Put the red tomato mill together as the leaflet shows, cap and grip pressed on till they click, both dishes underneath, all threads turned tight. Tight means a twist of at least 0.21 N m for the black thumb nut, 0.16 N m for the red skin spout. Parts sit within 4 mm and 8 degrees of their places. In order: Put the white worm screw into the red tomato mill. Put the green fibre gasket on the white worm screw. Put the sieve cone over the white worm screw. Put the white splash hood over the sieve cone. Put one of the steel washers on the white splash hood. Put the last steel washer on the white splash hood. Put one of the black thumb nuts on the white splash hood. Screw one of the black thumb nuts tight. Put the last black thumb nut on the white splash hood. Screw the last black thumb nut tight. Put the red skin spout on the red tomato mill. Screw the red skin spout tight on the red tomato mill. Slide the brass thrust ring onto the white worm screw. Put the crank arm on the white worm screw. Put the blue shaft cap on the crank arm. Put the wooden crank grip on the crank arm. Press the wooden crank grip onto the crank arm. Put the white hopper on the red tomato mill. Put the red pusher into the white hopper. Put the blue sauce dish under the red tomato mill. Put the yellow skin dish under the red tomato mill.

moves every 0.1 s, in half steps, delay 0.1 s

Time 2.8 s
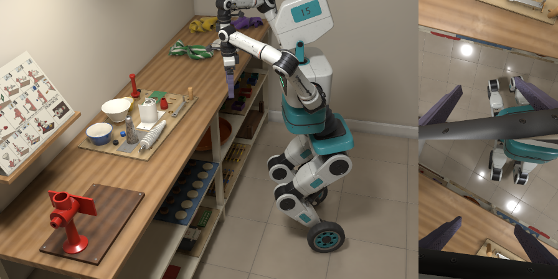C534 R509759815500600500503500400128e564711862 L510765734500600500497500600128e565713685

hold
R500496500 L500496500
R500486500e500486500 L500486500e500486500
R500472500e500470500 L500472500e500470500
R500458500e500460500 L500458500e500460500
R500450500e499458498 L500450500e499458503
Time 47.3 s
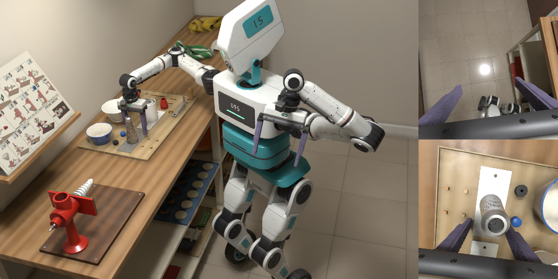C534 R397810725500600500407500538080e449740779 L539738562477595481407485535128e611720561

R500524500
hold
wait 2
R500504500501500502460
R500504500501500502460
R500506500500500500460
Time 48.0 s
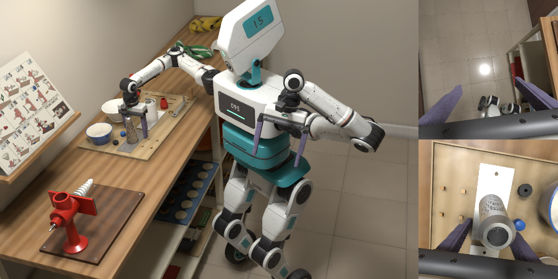C534 R397814725500600500407500538080e449740779 L539738562477595481407485535128e611720561

hold
R500506500501500502460
R500506500499500503490
R500506500498500501490
R500506500500500500490
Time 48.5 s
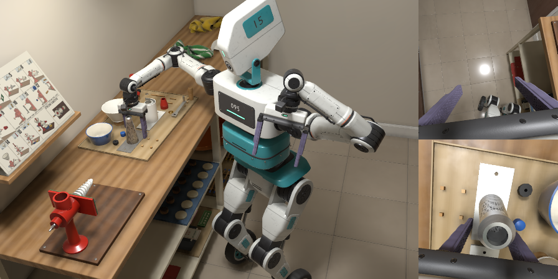C534 R397814725500600500407500538074e449740779 L539738562477595481407485535128e611720561

hold
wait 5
R500482500
R499456496499498503500
R494432481493494504500
R488424464487488506500
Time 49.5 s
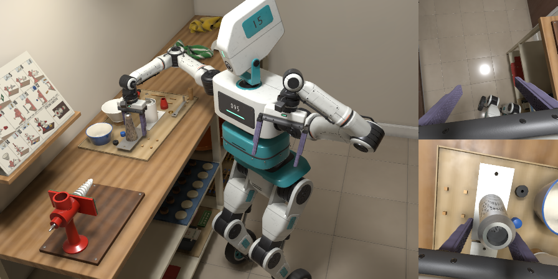C534 R397808724499600499407499537074e449740779 L539738562478596481407485535128e611720561

R482438451482480510500
R479458442479476513500
R478470436476476516500
R477474434476476516500
R477476434476476516500
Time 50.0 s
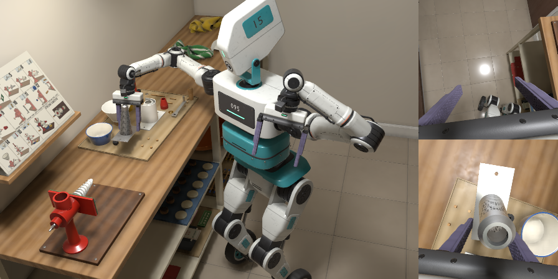C534 R392794709490597480402494518074e448740778 L539738562478596481407485535128e611720561

R476478432476476518500
R476482432477476520500
R479482433478476522500
R479484433478478522500
R481484433480478523500
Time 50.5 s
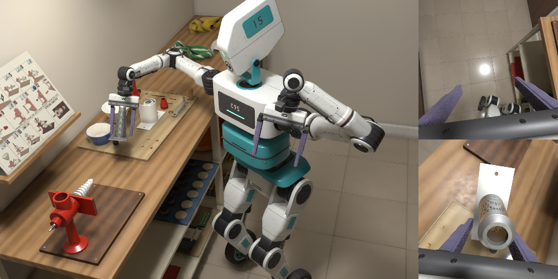C534 R385789691481588457403478498074e446741777 L539738562478596481407485535128e611720561

R481486433480478523500
R481486433478480524500
R481484433479480526500
R483484432481480527500
R483486432481482527500
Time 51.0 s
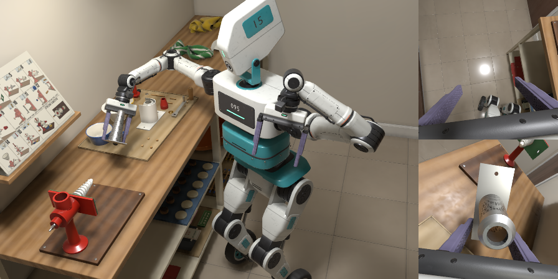C534 R380785672473572437412454485074e443741775 L539738562477595481407485535128e611720561

R483486432481482527500
R483486434482482529500
R485484431482484529500
R485486431484486528500
R485486433484486530500
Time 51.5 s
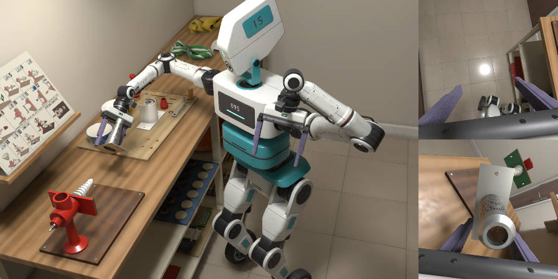C534 R375782653468552421431430482074e438743770 L539738562477595481407485535128e611720561

R487484433485486532500
R488484430485488532500
R488484430485490532500e466510460
R490484430485490532500
R490482430485490532500
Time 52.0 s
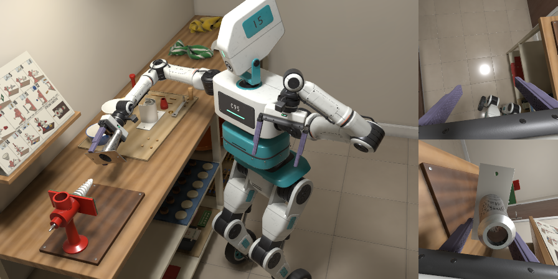C534 R372778633465530411457411486074e430747761 L539738562478595481407485535128e611720561

R491486432487492531500e472534452 Le499500498
R491486438489494531500e481554454 Le499500498
R492488442490494528500e490578455 Le499500498
R489488440490496528500e497596444
R485486431488496529500e508616426
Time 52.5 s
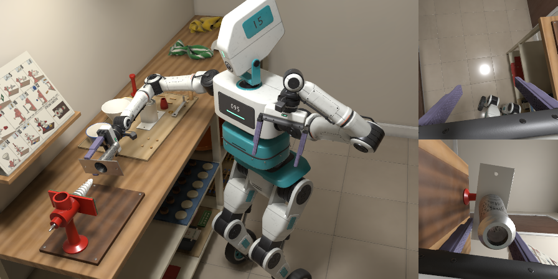C534 R370774615466510406486401494074e423759748 L539738562478596481407485535128e611720561

R478488425491498524500e509604411
R474496426495502512500e501560410
R473494427497502505500e492522414
R471492429e490508417
R473496429e494504414
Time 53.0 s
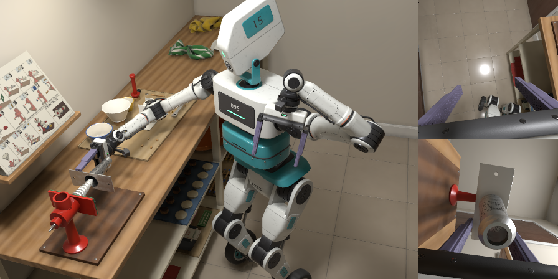C534 R364773595467500406500400500074e424780725 L539738562477595481407485535128e611720561

R471494429e499500412
R475494434e502496415
R479494446e503492430
R486494462
R492492482
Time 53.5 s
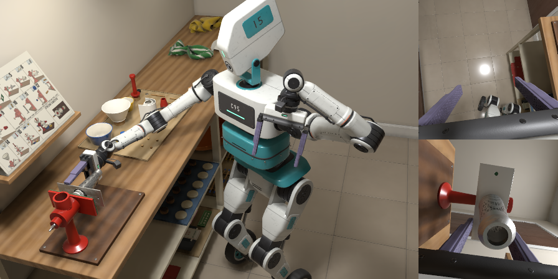C534 R358773578467500406500400500074e425782703 L539738562478596481407485534128e611720561

R496494493
hold
hold
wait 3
R501498502
hold
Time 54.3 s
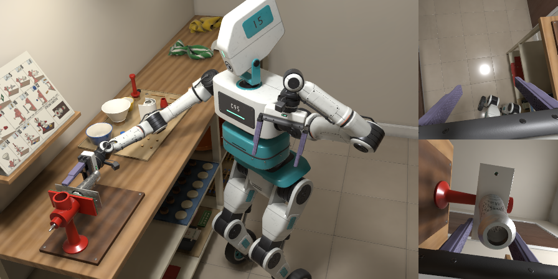C534 R357772576467500406500400500074e425781699 L539738562478596481407485535128e611720561

hold
R502498499
hold
hold
R499498498499500498500
R499498496
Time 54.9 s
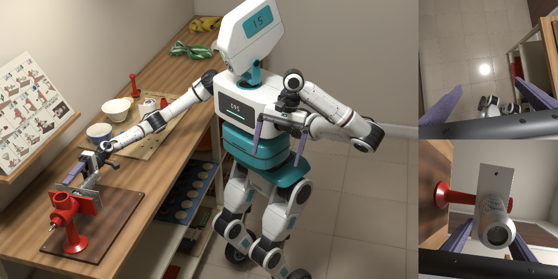C534 R357772576467500406500400500074e425781700 L539738562478596481407485535128e611720561

R500498494
R498498492
R497500490
R496500489
hold
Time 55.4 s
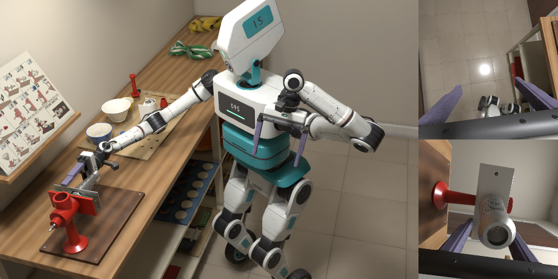C534 R357772575467500406500400500074e425780697 L539738562477596481407485535128e611720561

hold
hold
R494500487
R490500476
R492498473
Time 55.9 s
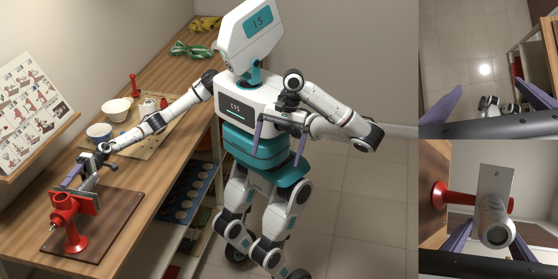C534 R356772573467500406500400500074e426780694 L539738562478595481407485535128e611720561

R494500481
R497500490
hold
hold
hold
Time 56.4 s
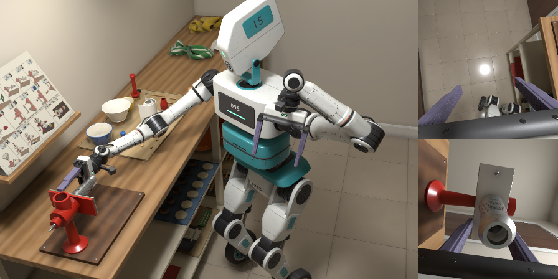C534 R355772568467500406500400500074e427778688 L539738562477595481407485535128e611720561

R499500498500500500510
hold
hold
hold
hold
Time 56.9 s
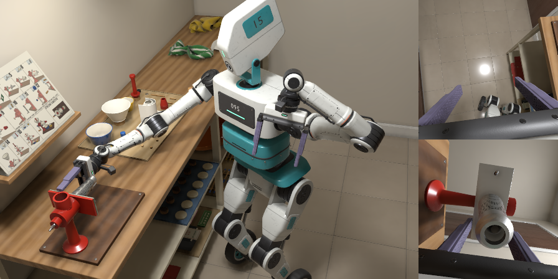C534 R355772568467500406500400500084e427778688 L539738562477595481407485535128e611720561

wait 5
R500502500
hold
hold
hold
R507500523
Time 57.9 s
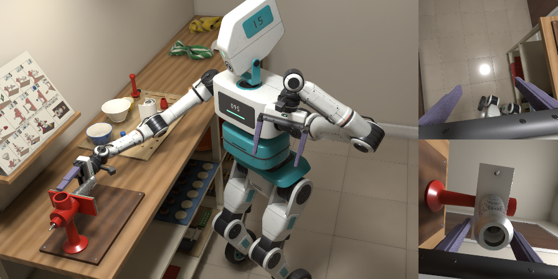C534 R355772568467500406500400500084e427778688 L539738562477595481407485535128e611720561

R515498546502500499505
R520500571
R528498588502498499500
R529502598510498497500
R526502603517496493500
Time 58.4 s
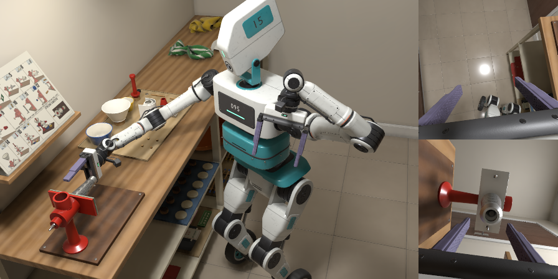C534 R359772583467502406499400499089e423780708 L539738562477596481407485535128e611720561

R525504605520496491500
R527508605524496490500
R525508605528496489500
R525508605529498491500
R528508607529498491500
